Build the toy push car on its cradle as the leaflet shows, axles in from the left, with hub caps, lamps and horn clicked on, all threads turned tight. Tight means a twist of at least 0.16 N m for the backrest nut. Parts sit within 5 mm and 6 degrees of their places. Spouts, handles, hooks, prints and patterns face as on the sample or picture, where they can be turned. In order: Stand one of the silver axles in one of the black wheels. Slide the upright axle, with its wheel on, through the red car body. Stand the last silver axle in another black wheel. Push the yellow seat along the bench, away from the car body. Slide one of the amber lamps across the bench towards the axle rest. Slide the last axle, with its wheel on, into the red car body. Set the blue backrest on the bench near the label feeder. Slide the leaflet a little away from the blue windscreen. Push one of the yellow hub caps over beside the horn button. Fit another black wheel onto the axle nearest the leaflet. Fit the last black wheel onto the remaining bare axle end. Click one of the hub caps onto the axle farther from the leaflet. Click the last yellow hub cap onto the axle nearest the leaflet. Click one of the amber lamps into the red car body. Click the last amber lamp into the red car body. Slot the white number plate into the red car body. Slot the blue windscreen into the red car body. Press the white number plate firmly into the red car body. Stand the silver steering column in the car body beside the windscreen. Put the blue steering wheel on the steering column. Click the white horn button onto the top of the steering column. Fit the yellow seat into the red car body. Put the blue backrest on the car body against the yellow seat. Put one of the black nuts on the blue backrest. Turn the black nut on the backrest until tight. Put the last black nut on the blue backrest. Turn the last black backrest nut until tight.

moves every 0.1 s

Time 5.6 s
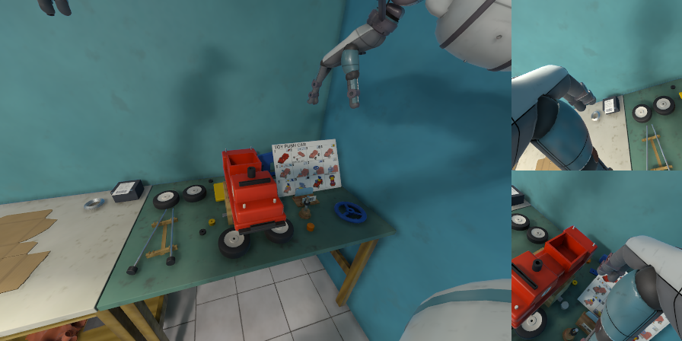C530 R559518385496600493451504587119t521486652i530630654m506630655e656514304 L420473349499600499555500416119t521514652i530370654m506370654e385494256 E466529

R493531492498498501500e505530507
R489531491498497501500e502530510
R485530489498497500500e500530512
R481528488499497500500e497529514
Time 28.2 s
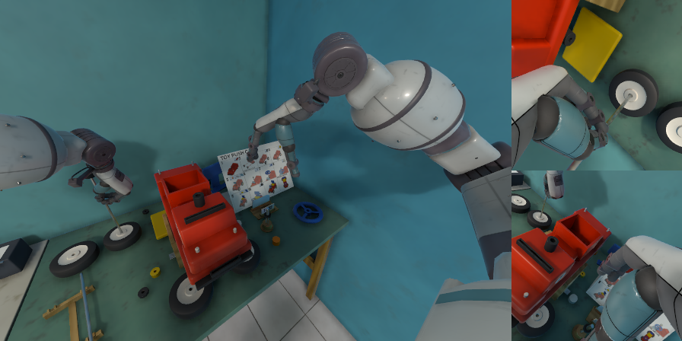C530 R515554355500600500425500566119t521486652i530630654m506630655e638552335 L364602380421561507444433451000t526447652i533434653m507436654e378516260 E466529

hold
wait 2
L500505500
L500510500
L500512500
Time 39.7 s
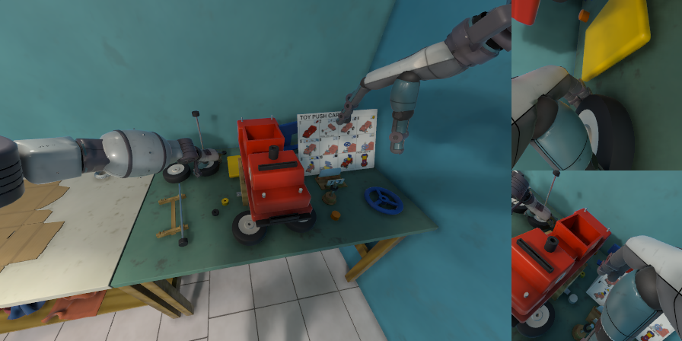C542 R568549340500600500461500592119t521486652i530630654m506630655e669548269 L442649428465586538427500431119t521514651i530368652m505367654e384550306 E491541

L500501500t500471504i499523505
hold
hold
hold
hold
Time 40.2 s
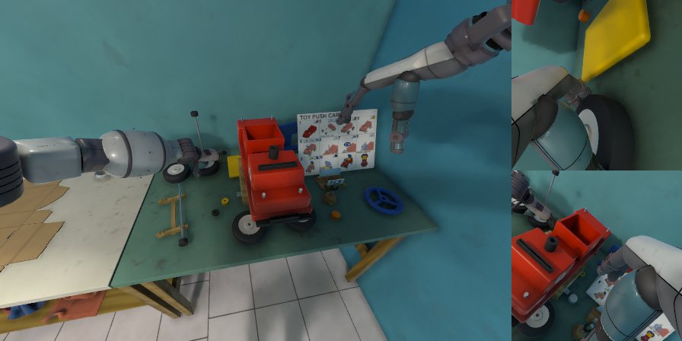C542 R568549339500600500461500592119t521486652i530630654m506630655e669548269 L442649427465586538427500431119t521514651i530368652m505366654e384550306 E491541

L500490501m501519502
L500477501
L500463501t498472503
L500458499e495471496
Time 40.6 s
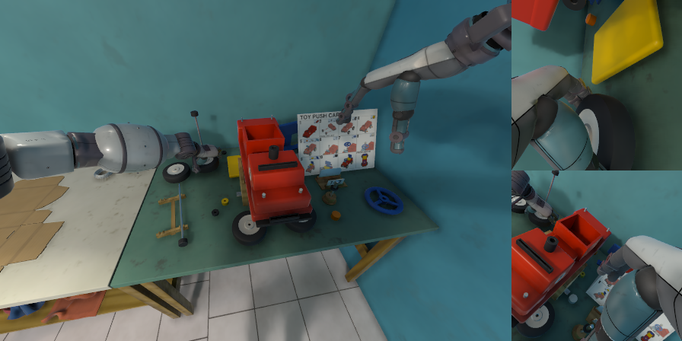C542 R568549339500600500461500592119t521486652i530630654m506630655e670548268 L441641427465586538427501431119t523514651i530367651m506366654e382545304 E491541

L501455499
L501455500t496473503i499525506m501520502
L500458500
L499457501e498474496
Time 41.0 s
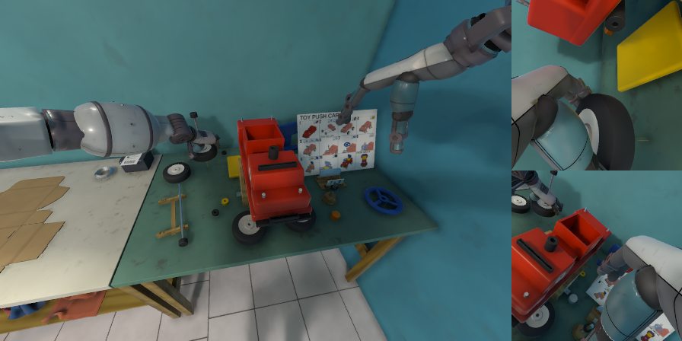C542 R568550340500600500461500592119t521486652i530630654m506630655e669548269 L442623428465586538427501431119t523513651i530367651m506366654e380534302 E491541

L499457500e499473496
L501456500e500474496
L501456500t495474503m502520502e498476493
L501455500e498477494
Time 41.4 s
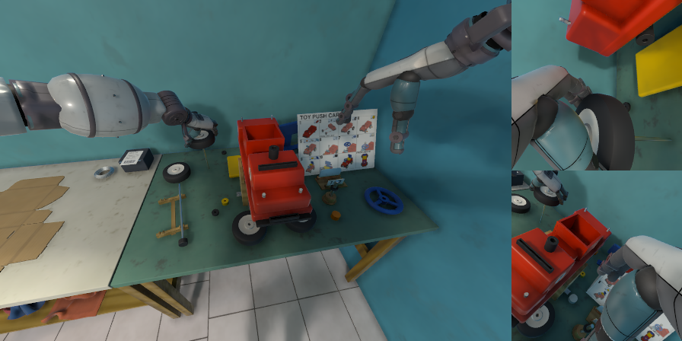C542 R568549339500600500461500592119t521486652i530630654m506630655e669548269 L442604428465586538427501431119t523513651i531367651m506366654e379523300 E491541

L500457500e500478494
L500458500e499480493
L499456499e498481492
L496458496500500498500e493484488
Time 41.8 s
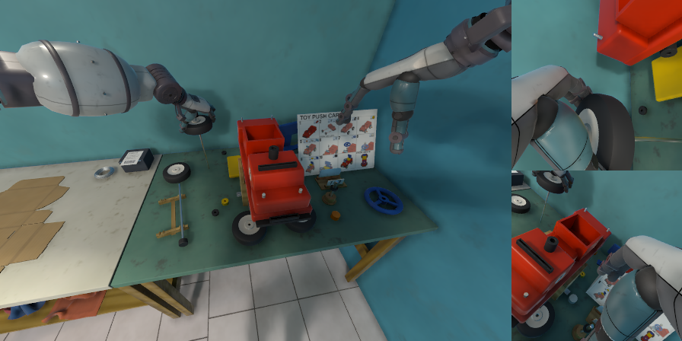C542 R568550340500600500461500592119t521486652i530630654m506630655e670548268 L441586427465586538427501431119t522513651i531367651m507366654e379515297 E491541

L487474486502500491500e476498477
L476490477503500485500e461512466
L470502470504501482500e454522458
L470506469504501481500t496475503i498527506m501521502e456526456
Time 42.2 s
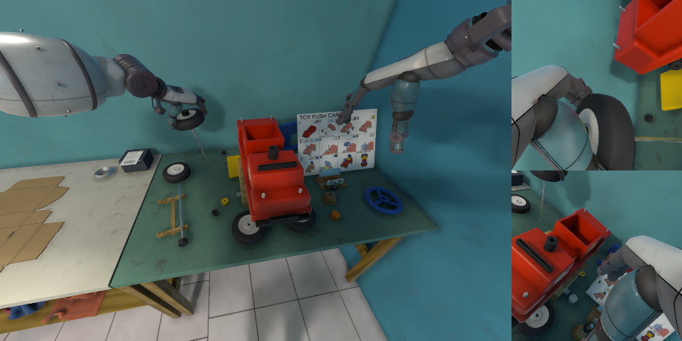C542 R568549339500600500461500592119t521486652i530630654m506630655e669548268 L434580419481589542428516432119t522513651i531367651m507366654e365517285 E491541

L472508468504500480500e459529455
L475507469503500480500e464529455
L476510467503500481500e468531455
L476512466503500481500e471535454
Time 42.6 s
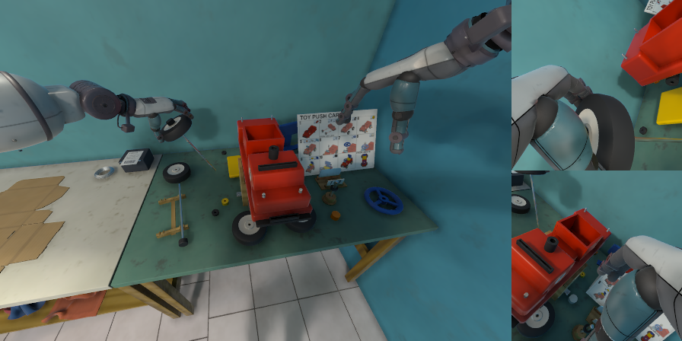C542 R568550340500600500461500592119t521486652i530630654m506630655e669548268 L425583406506589546436539434119t522513651i531367651m507366654e350529266 E491541

L476512465503500481500e474542453
L478513465503500481500e478544453
L484511470502500484500e485538462
L489510475501500487500e490533469
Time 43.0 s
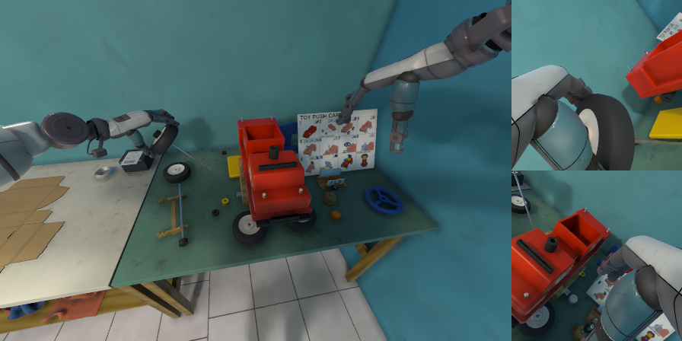C542 R568549340500600500461500592119t521486652i530630654m506630655e670548268 L417588393528583549448556435119t521513651i531367652m506366654e341545248 E491541

L493508478501500489500e493531473
L493510479501500489500e495529475
L495509480501500490500t496476503
L495508481501500491500
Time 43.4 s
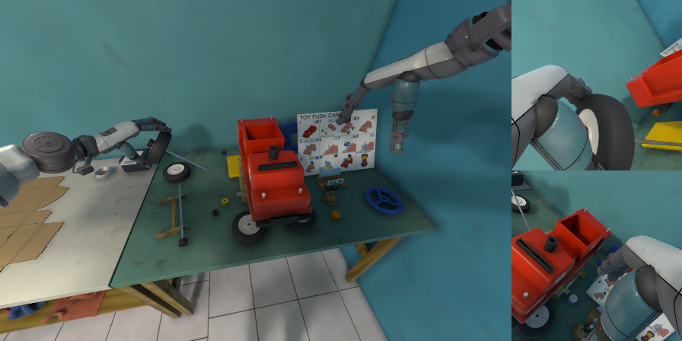C542 R568549340500600500461500592119t521486652i530630654m506630655e670548268 L415591384540577550458564436119t521513651i531367652m506366654e338556237 E491541

L496509481501500491500
L498509481501500491500
L498508484500500492500
L499506486500500493500
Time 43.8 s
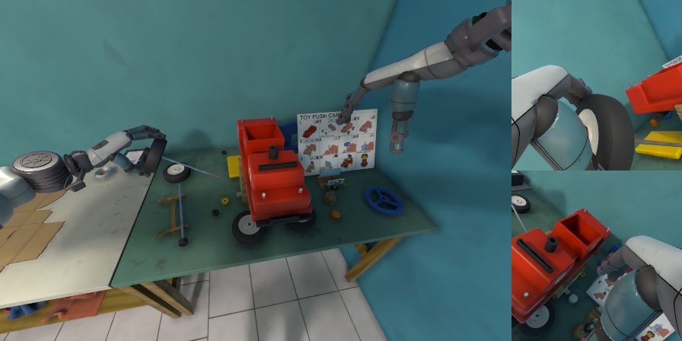C542 R568549340500600500461500592119t521486652i530630654m506630655e670548268 L413595376549571551466569436119t521514651i531367652m506366654e337565228 E491541

L501506487500500494500
L501507487500500494500t498477503i497527505
L500506487500500494500
L500506487500500494500
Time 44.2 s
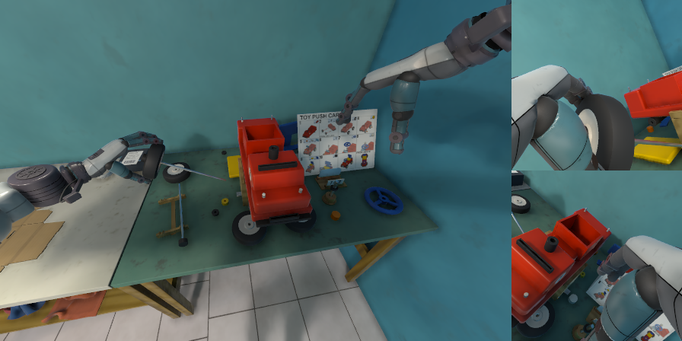C542 R568549340500600500461500592119t521486652i530630654m506630655e670548268 L414597371555566551472572436119t521514651i531368652m506366654e337570222 E491541

L501507486500500494500
L502509485500500493500
L502509485500499493500
L502509485500499493500
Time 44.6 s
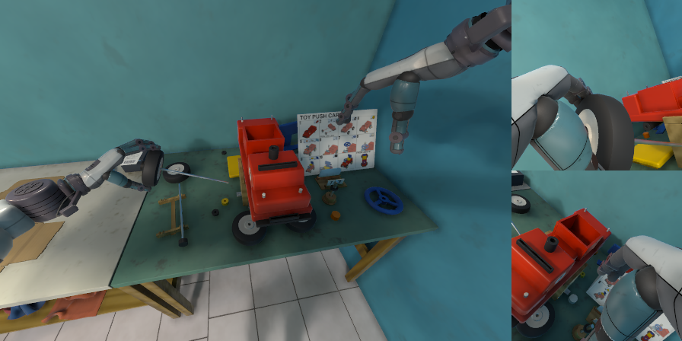C542 R568549340500600500461500592119t521486652i530630654m506630655e670548268 L414600365560561552480574436119t521514651i530368652m506366654e339579214 E491541

L503508485500500493500
L503510484500500493500
L503513480500500492500
L504517476499500490500
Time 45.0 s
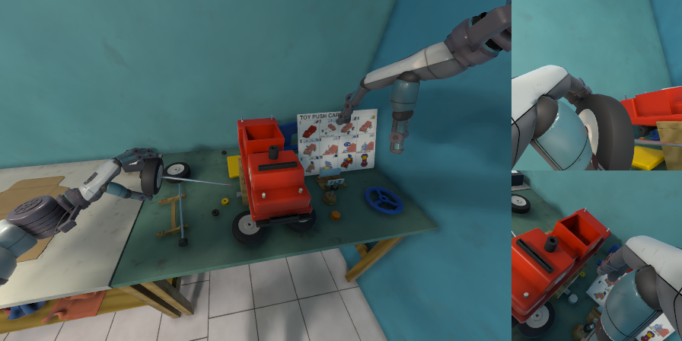C542 R568549340500600500461500592119t521486652i530630654m506630655e670548268 L415604357566555552488576436119t521514651i530368652m506366654e343590206 E491541

L505518474499500489500
L506521471498499487500
L507528465498499484500e538554458
L508532461497500482500e550562454
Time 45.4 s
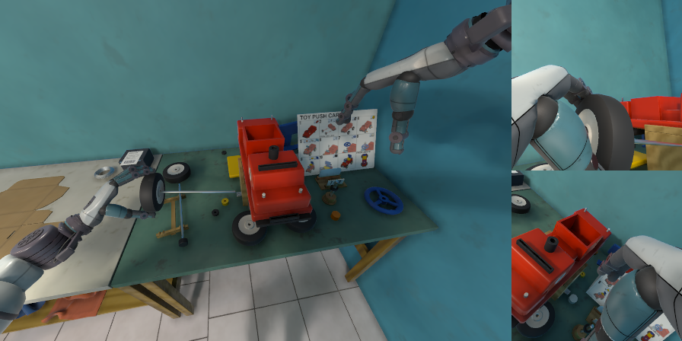C542 R568550340500600500461500592119t521486652i530630654m506630655e670548268 L418613345574543551503575434119t521514651i530368652m506366654e354607191 E491541

L508533461497500483500e557560455
L511526471498500487500t499478502i497527505m502522502e550547468
L515515486499500492500e536532485
L514505497e519517497
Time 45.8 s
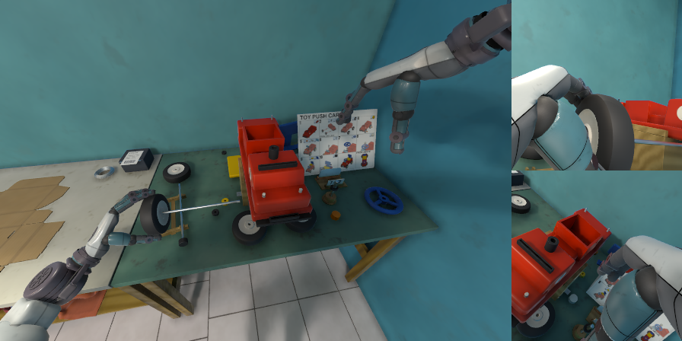C542 R568549339500600500461500592119t521486652i530630654m506630655e670548269 L422623333581530551517571431119t521513651i530368651m506366654e374627177 E491541

Le507506501
L502500501
hold
hold
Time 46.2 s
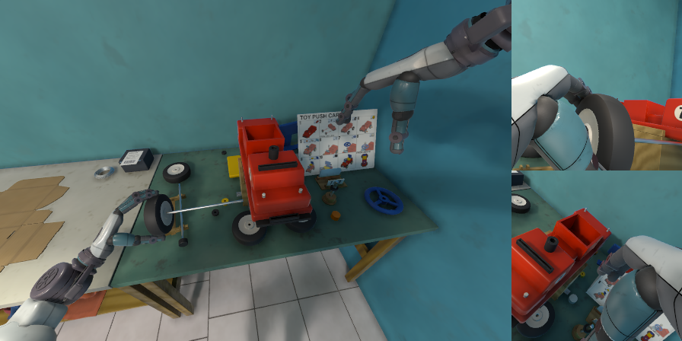C542 R568549340500600500461500592119t521486652i530630654m506630655e670548269 L424624333581529551517570431119t522513651i530367651m506366654e375629177 E491541

hold
hold
L501500499t496479503i498528506
hold
hold
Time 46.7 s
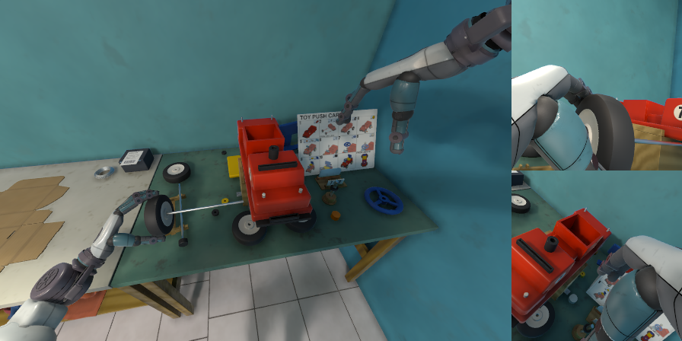C542 R568549340500600500461500592119t521486652i530630654m506630655e670548269 L424624332581530551517570431119t521514651i530368652m506366654e375629177 E491541

hold
hold
hold
L504500499500501501500
L508500498499502503500e498499501
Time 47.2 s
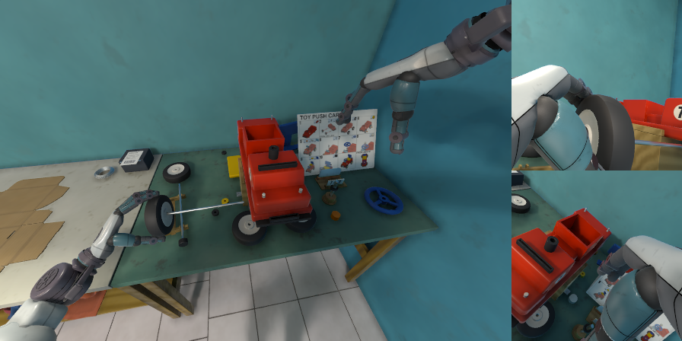C542 R568549340500600500461500592119t521486652i530630654m506630655e670548269 L425624332581530550517570431119t521515651i530369652m506367654e375629177 E491541

L507499499e499500501
Le500500501
hold
hold
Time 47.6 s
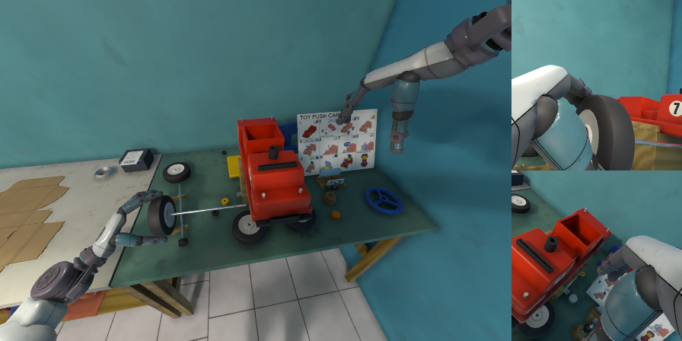C542 R568549340500600500461500592119t521486652i530630654m506630655e669548269 L427624332581532549514570430119t521515651i530369652m506367654e375628177 E491541

hold
hold
L502500500
L504500500e506506501
L504500501e508508501
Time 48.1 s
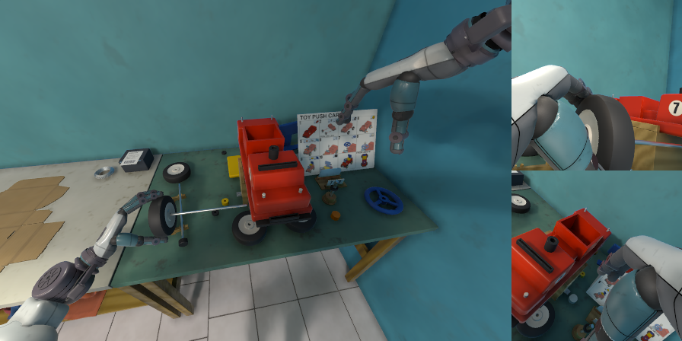C542 R568549340500600500461500592119t521486652i530630654m506630655e670548269 L428624332581532549514570430119t521515651i530369652m506367654e376629177 E491541

L504499501e508508501
L504499501e508507501
L506500500e508507501
L507499501e508507501
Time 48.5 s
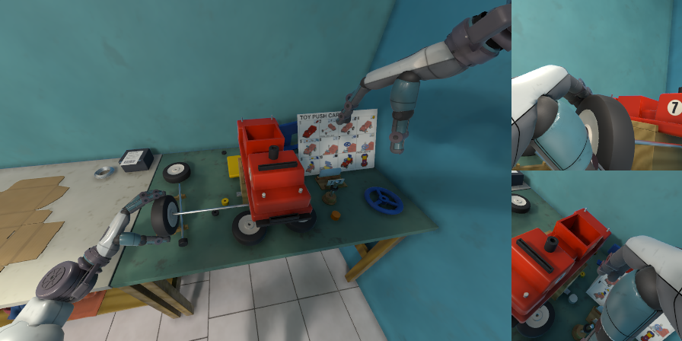C542 R568549339500600500461500592119t521486652i530630654m506630655e670548269 L430624332581532549514570430119t521515651i530369652m506367654e379632177 E491541

L508499501e508507502
L508499501e506505502
L508500501t498476503i497527505e503503502
Le501501502
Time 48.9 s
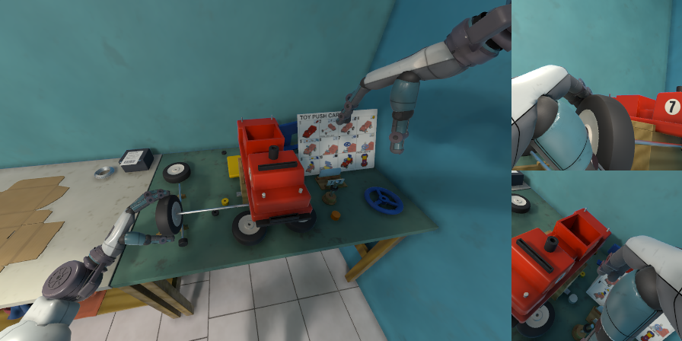C542 R568549339500600500461500592119t521486652i530630654m506630655e669548269 L433624333581532549514570430119t521515651i530369652m506367654e381634178 E491541

hold
hold
hold
L511500501501500499500
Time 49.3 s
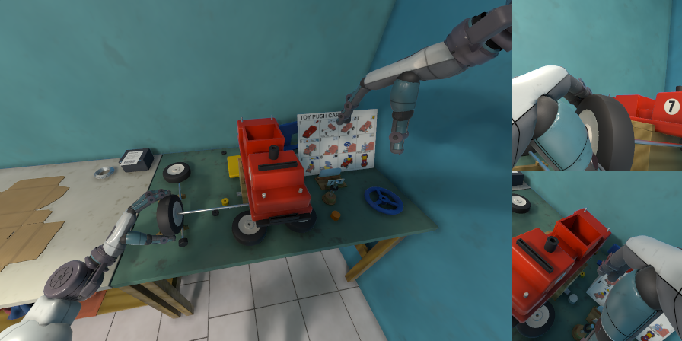C542 R568549340500600500461500592119t521486652i530630654m506630655e670548269 L433624333581532549514570430119t521514651i530368652m506367654e381634178 E491541

L522500503501500498500
L529500504500500497500e510509506
L530500504500500497500e509509506
L532500504501499497500e513511507
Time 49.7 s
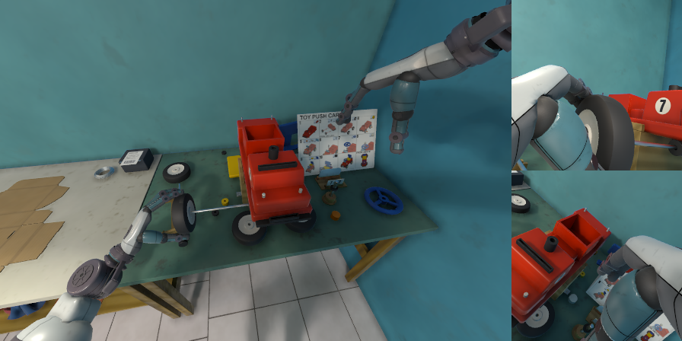C542 R568549339500600500461500592119t521486652i530630654m506630655e669548269 L446624335582529549516570431119t520514651i530369652m506367654e385638180 E491541

L534500505501499496500
L535500505501500496500
L536500506501500496500
L537499506501499496500
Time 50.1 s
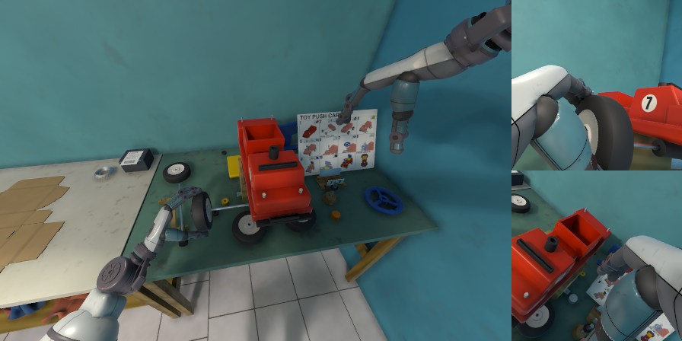C542 R568549340500600500461500592119t521486652i530630654m506630655e669548269 L461624337583526549518570431119t518514651i531369652m506366654e390643185 E491541

L537500506t502477503m503522502e516513511
L536500506500499496500
L534500506
L534500506
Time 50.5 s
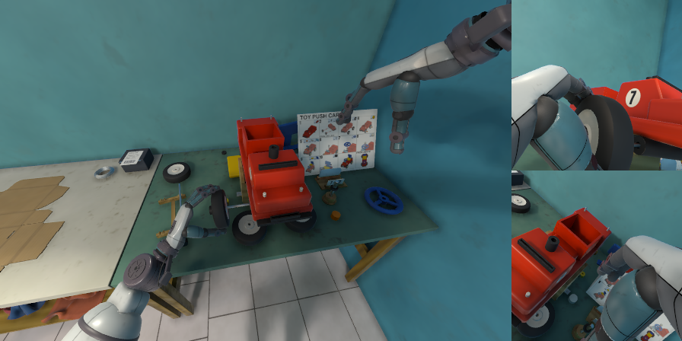C542 R568549339500600500461500592119t521486652i530630654m506630655e669548269 L476624339583525549519570431119t518514651i531369652m506366654e393646191 E491541

L534500506501499498500t503477503i495528505
L530500506500499500500
L525499505500499502500
L519498504500500503500
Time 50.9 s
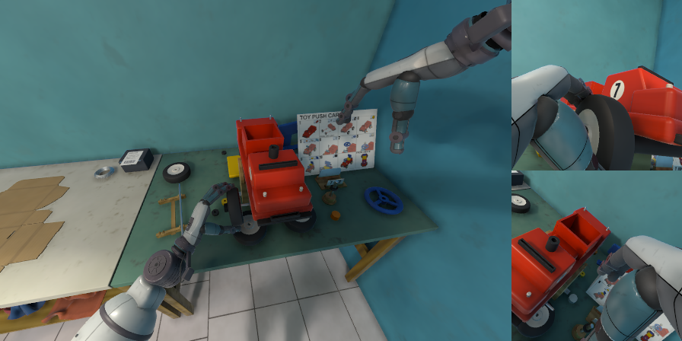C542 R568549339500600500461500592119t521486652i530630654m506630655e669548269 L487624341582528550517571431119t522514651i530368652m506366654e391646199 E491541

L514499503499500504500
L510499502499500504500
L507499501499500504500
L505499500
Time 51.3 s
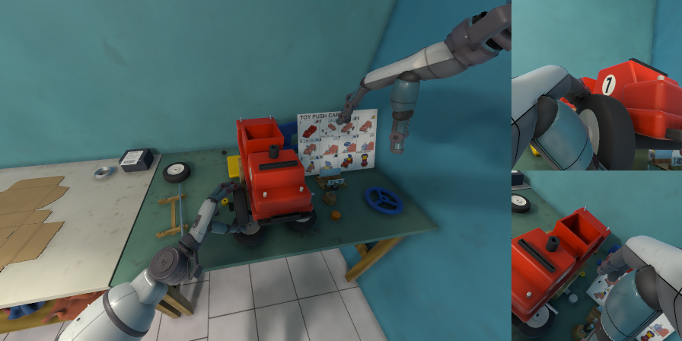C542 R568549339500600500461500592119t521486652i530630654m506630655e669548269 L491624342580534550513571430119t524514651i529368652m506367654e380638209 E491541

hold
hold
hold
L500500500500501502500t498489502i498514504m502511502
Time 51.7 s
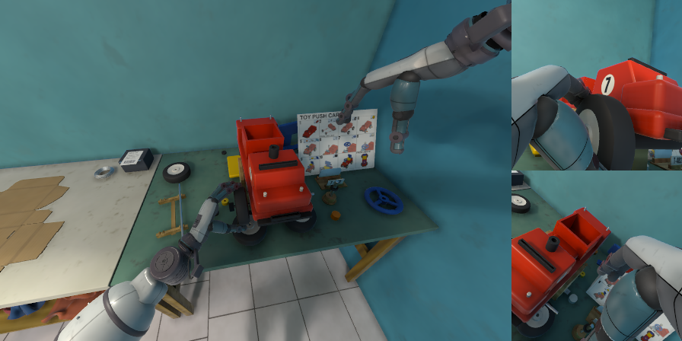C542 R568549339500600500461500592119t521486652i530630654m506630655e669548269 L492624342580535549513570430119t524514651i529368652m506366654e379637210 E491541

Lt501500500i500500501m500500501
Lt500501500i500500499m500499500
Li500502500m500500499
Lt499500500i500502500m500500499
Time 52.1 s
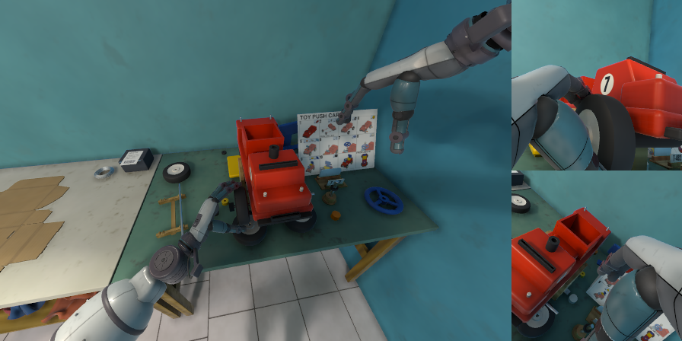C542 R568549339500600500461500592119t521486652i530630654m506630655e669548269 L492624342580536549511571430119t524517651i530366650m505365654e377636212 E491541

Lt500499501m500499499
Lt500501500i499496497m500496497
Lt499507497i500490493m501493494
Lt498510493i500486489m501491491
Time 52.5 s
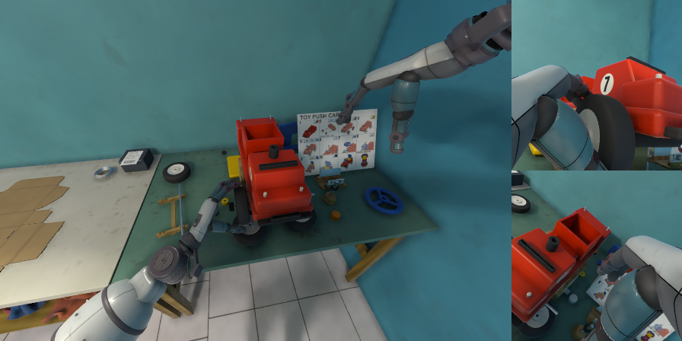C542 R568549339500600500461500592119t521486652i530630654m506630655e670548269 L491624342580536549511571430119t523521649i529359646m506360649e377636212 E491541

Lt497515491i500486490m500491492
Lt499507494i500492494m500495496
Lt499501498i500498499m500499500
Li500502502m500502502
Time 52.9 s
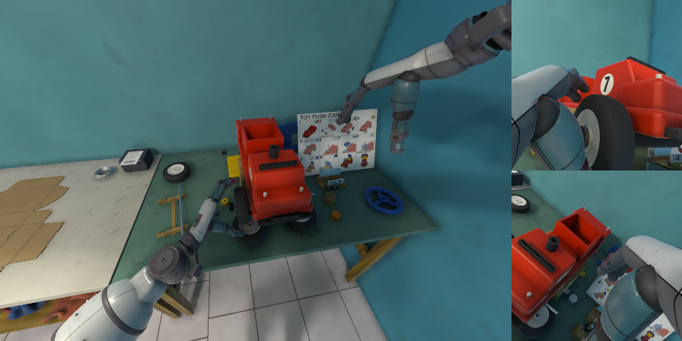C542 R568549339500600500461500592119t521486652i530630654m506630655e669548269 L491624342580536549511571430119t522530643i530349639m506353644e377636212 E491541

Li500503503
Li500503503
Li500503502
Li500503502
Li500503502
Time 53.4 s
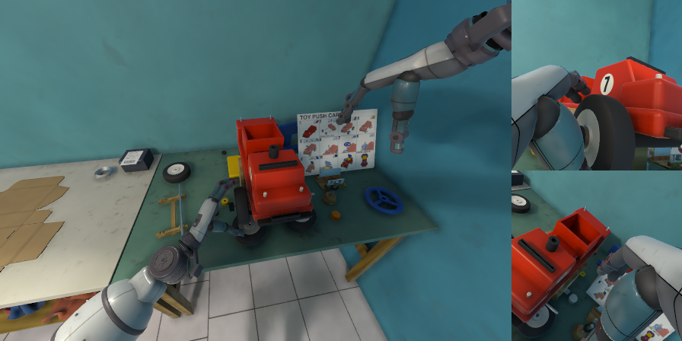C542 R568549339500600500461500592119t521486652i530630654m506630655e669548269 L491624342580536549511571430119t521528643i529353642m506355645e377636212 E491541

Li500503502
hold
hold
hold
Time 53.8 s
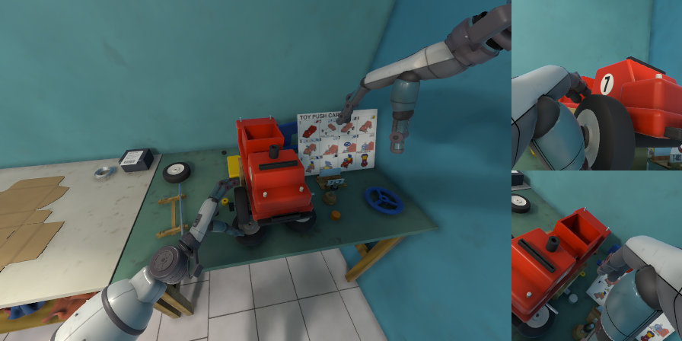C542 R568549339500600500461500592119t521486652i530630654m506630655e669548269 L491624342580536549511571430119t521528643i529356644m506355645e377636212 E491541

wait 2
L495500499
L487500498
L480500496
L476500496
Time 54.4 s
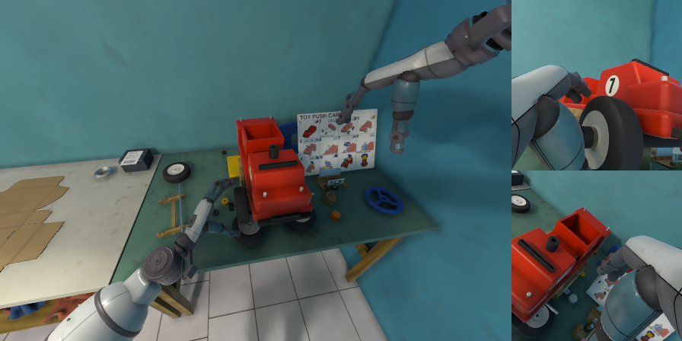C542 R568549339500600500461500592119t521486652i530630654m506630655e669548269 L487624341580536549511571430119t521528643i529356644m506355645e376635208 E491541

L478500496
L483500497
L490500498
hold
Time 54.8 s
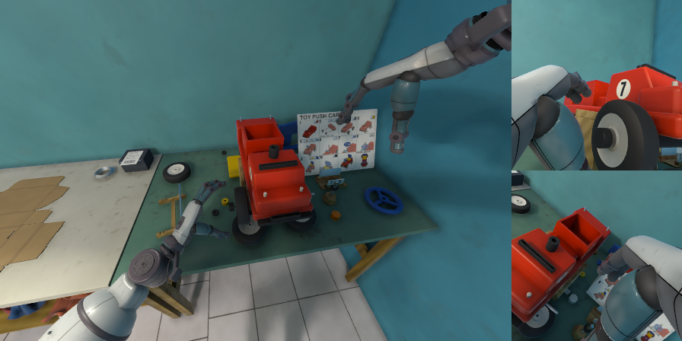C542 R568549339500600500461500592119t521486652i530630654m506630655e670548269 L479624340580536549511571430119t521528643i529356644m506355645e377636201 E491541

hold
L500500500
hold
L500500500t500499500i501500501
Lt500497503i502504504m500503502
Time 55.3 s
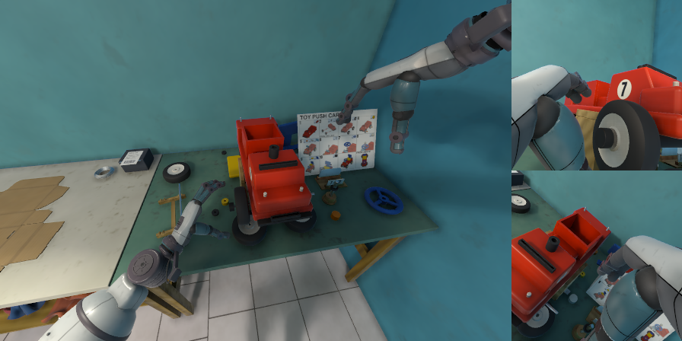C542 R568549339500600500461500592119t521486652i530630654m506630655e669548269 L479624340580536549511571430119t521528643i530356645m506355645e377636201 E491541

Lt502493506i503509507m502507505
Lt500488508i503512508m503512508
Lt503487506m503512507
Lt499492503i501507503
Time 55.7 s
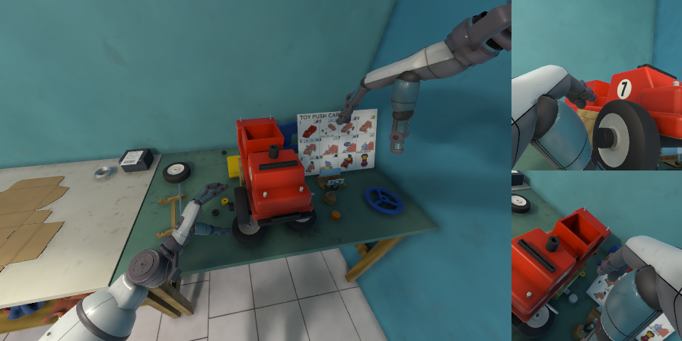C542 R568549339500600500461500592119t521486652i530630654m506630655e669548269 L479624340580536549511571430119t523516651i533367653m509367653e377636201 E491541

hold
hold
hold
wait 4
L496501501500501502500t500491502i500507501m500504500
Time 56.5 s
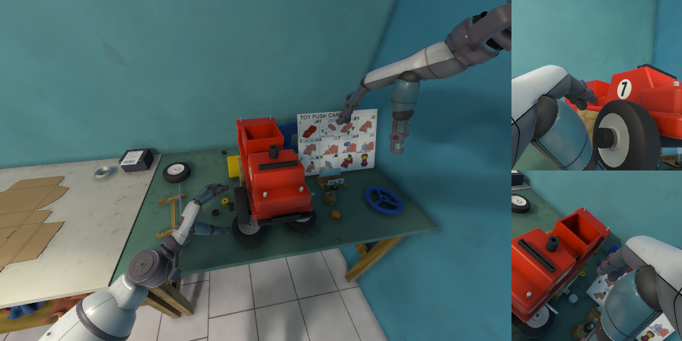C542 R568549339500600500461500592119t521486652i530630654m506630655e669548269 L479624340580536549511571430119t521514651i533370653m509370654e377636201 E491541

L492501502501502504500t500487502i500510501m500507500
L487501502501504507500t500485501i500512501m500510500
L485502502501505510500t500488500i501511500m500511500
L482502503502506512500t500490500i501511500m500511500e470470513
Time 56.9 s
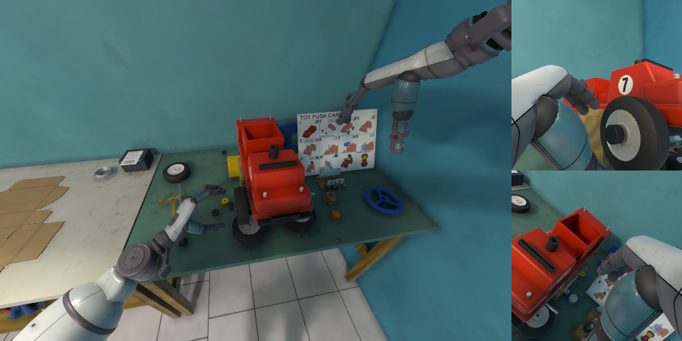C542 R568549339500600500461500592119t521486652i530630654m506630655e669548269 L474625341578544545498572431093t521497653i534385655m509381654e370629204 E491541

L481503503502507512500t500490500i500511500m500511500e474472512
L481502503502507512500t500489500i500511500m500511500
L481503503502506512500t500488500i500511500m500511500
L481503503502506512500t500490500i500511500m500511500
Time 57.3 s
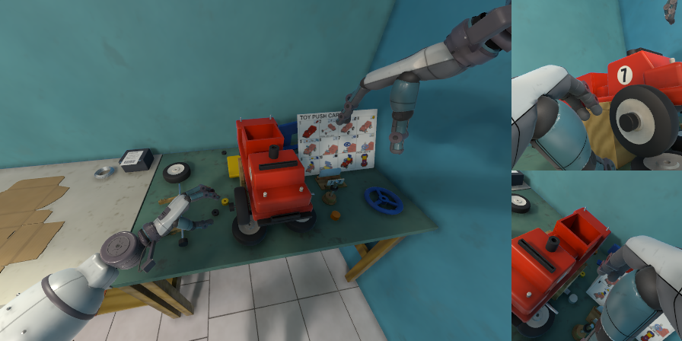C542 R568550340500600500461500592119t521486652i530630654m506630655e669548269 L465627342573556540479573435067t521484653i534399655m509395654e360618208 E491541

L481503502501507512500t500491500i500511500m500512500
L482502502501507512500t500492500i500511500m500512500
L482502503502507512500t500492500i500511500m500512500e483475511
L481503503502507512500t500491500i500511500m500511500e485476510
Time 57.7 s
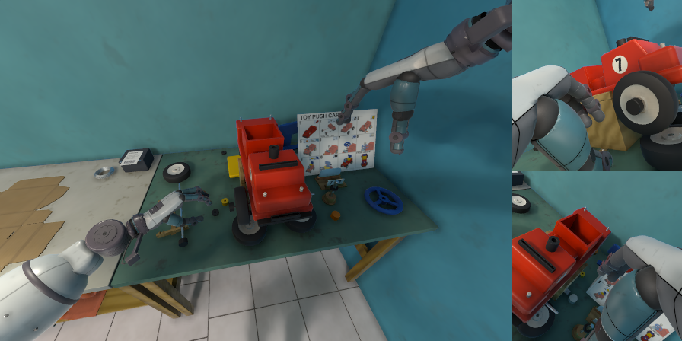C542 R568549340500600500461500592119t521486652i530630654m506630655e670548269 L458629343567566535463570439046t521476653i534411655m509408654e353609212 E491541

L481503503502506512500t500491500i500505500m500511500e487478509
L482502502502506513500t500491500i500505500m500505500e489481508
L482503502502507513500t500497500i500503500m500505500e491483508
L482503502501507512500i500501500m500500501
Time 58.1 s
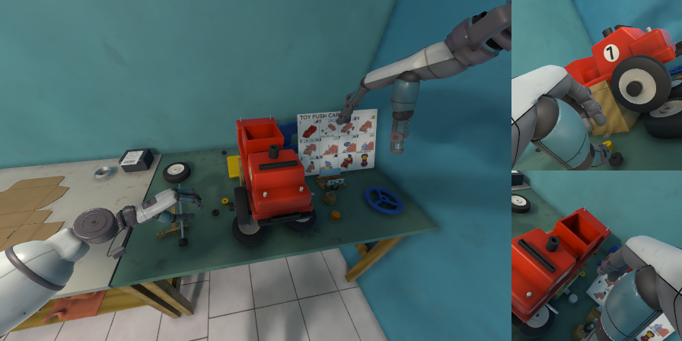C542 R568549340500600500461500592119t521486652i530630654m506630655e669548269 L449631344556577531443563447027t521466653i534419655m509418654e348601216 E491541

L482503502501506512500t501496498i500503499m500504499
L482504503502506512500t500499500i500501500m500501500
L482503503502507512500t500497499m500502499
L482504502501507512500t500494499i499503499m500503499
